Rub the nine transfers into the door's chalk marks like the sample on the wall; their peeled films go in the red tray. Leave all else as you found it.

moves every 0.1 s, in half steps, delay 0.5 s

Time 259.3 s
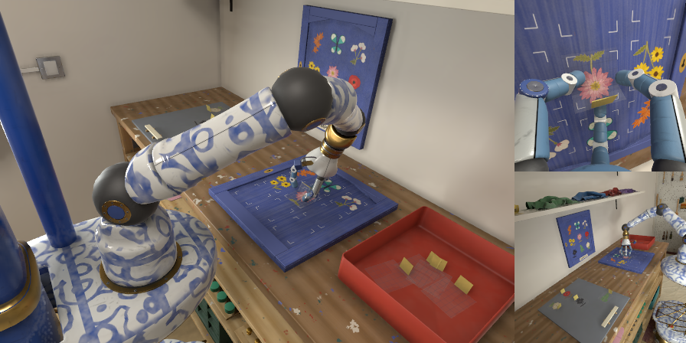C532 R538643447474596512497487599043t500470646i526515647m475515647e515548377

hold
hold
hold
R500504500500504500500t500502500i497498500m503498500
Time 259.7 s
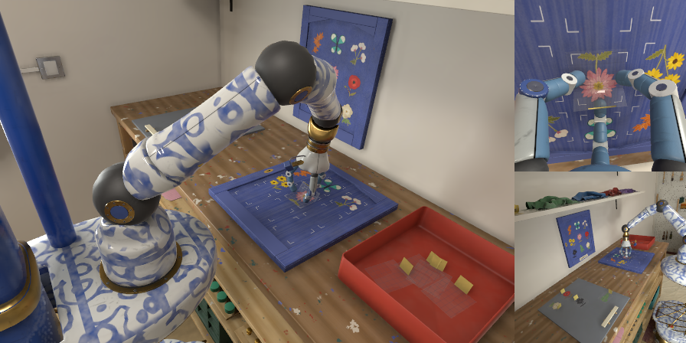C532 R538645447494600502490497599043t500470646i526515647m475515647e509541384

R502508501500506500500t500504500i495497500m505497500
R504506502500506500500t500504500
R505504503500506500500t500504500i495497500m505497500
R505502503500506500500t500504501i495497500m505497500
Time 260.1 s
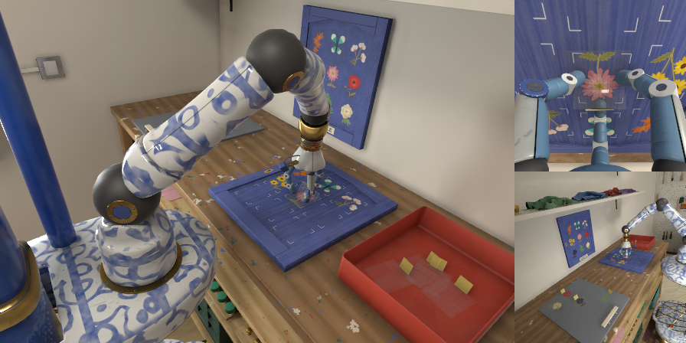C532 R538645447500600499489501599043t500470646i526515647m475515647e507540385

R505502503500506500500t500504501i495497500m505497500
R505502503500506500500t500505500i495497500m505497500
R504502505500506500500t500506500i495497500m505497500
R506502506500506500500t500506500i495497500m505497500
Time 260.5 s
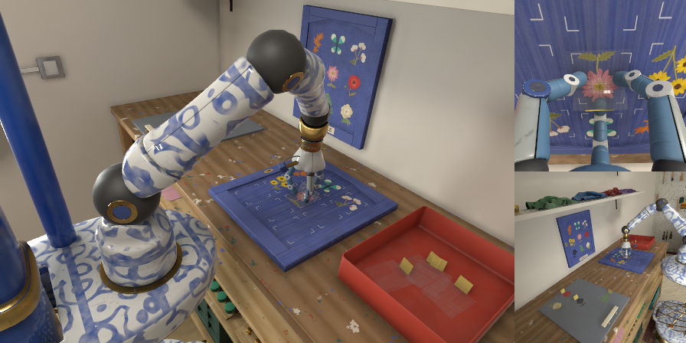C532 R538645447500600499492501600034t500474646i522512647m479512647e508540386

R506502506500506500500t500506500i495497500m505497500
R505502503t500506500i495497500m505497500
R504502502t500506499i495497499m506497499
Rt500506499i494497499m506497499
